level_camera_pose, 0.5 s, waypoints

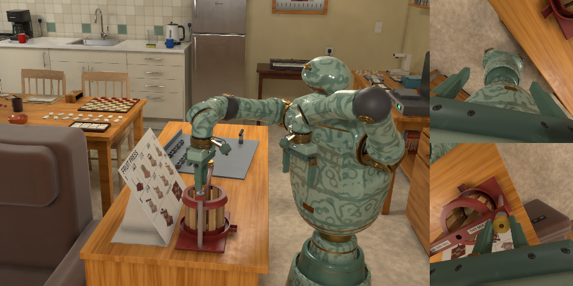R -33 594 1250, -2 100 -1, -36 -1 -93, 29. L 280 605 1340, 0 100 0, -50 0 86, 110. Base. Camera 832, 1 35 94, 100 -2 0
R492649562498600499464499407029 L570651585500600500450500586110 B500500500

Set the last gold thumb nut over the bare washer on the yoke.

R492652562499600499464499407000
